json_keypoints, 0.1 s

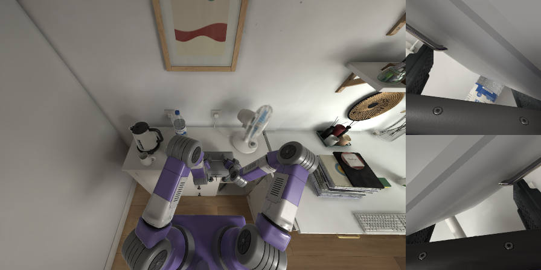R 492 -172 913, 80 5 -60, 25 88 40, 94. L 491 8 913, 80 -3 -60, -27 87 -40, 94. Camera 47 1 1743, 62 1 -79, 1 -100 0
{"right": {"points": [396.1, -177.9, 985.0, 478.1, -222.5, 890.5, 506.5, -122.1, 936.5]}, "left": {"points": [394.6, 11.4, 984.8, 475.4, 57.6, 890.0, 506.0, -42.1, 936.0]}}

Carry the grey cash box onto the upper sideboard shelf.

{"right": {"points": [361.4, -200.0, 992.6, 440.8, -241.2, 894.3, 470.5, -142.6, 943.1]}, "left": {"points": [359.5, -27.3, 992.3, 439.4, 14.2, 894.7, 469.1, -84.4, 943.6]}}
